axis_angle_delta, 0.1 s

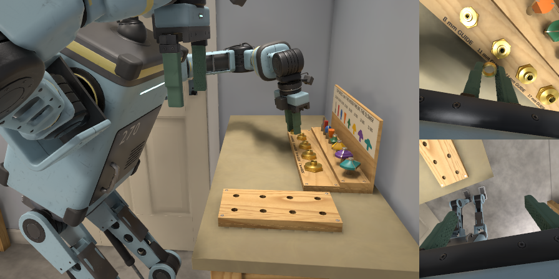R 349 -275 300, 1 -1 -100, 0 -100 1, 110. L 508 248 78, 13 11 -99, 60 -80 -1, 22. Base. Camera 509 -751 396, -25 91 -33, 97 25 -4

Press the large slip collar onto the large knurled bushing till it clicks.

right position: 0.0 0.0 0.0
left position: 1.8 -5.2 0.1; rotation: 0.40 -0.92 0.00 1.4; gripper: 0.0
